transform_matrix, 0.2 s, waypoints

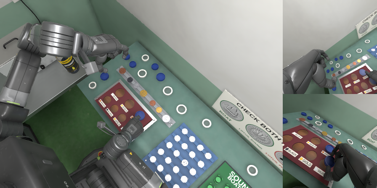R 370 38 40, -3 24 -97, 99 12 0, 22, tips 16 20 106, 17 72 108, 6 44 68, -10 41 61, -21 40 55. L 451 145 389, 0 0 -100, -100 0 0, 42, tips 15 -8 118, 16 -86 119, 6 -44 75, -10 -41 66, -21 -39 59. Base. Camera 337 -203 911, 19 35 -92, 76 -64 -9
right matrix: -0.116 0.993 -0.027 0.370 0.963 0.119 0.242 0.038 0.243 0.002 -0.970 0.040; gripper: 0.022; thumb: 0.016 0.020 0.106; index: 0.017 0.072 0.108; middle: 0.006 0.044 0.068; ring: -0.010 0.041 0.061; little: -0.021 0.040 0.055
left matrix: 0.002 -1.000 -0.004 0.451 -1.000 -0.002 -0.001 0.145 0.001 0.004 -1.000 0.389; gripper: 0.042; thumb: 0.015 -0.008 0.118; index: 0.016 -0.086 0.119; middle: 0.006 -0.044 0.075; ring: -0.010 -0.041 0.066; little: -0.021 -0.039 0.059
base: 0.000 0.000 0.000

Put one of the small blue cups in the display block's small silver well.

right matrix: -0.157 0.987 -0.038 0.363 0.957 0.162 0.239 0.047 0.242 0.001 -0.970 0.032; gripper: 0.020; thumb: 0.017 0.022 0.106; index: 0.018 0.069 0.107; little: -0.020 0.040 0.055
left matrix: 0.002 -1.000 -0.004 0.451 -1.000 -0.002 0.001 0.145 -0.001 0.004 -1.000 0.389; middle: 0.006 -0.044 0.074
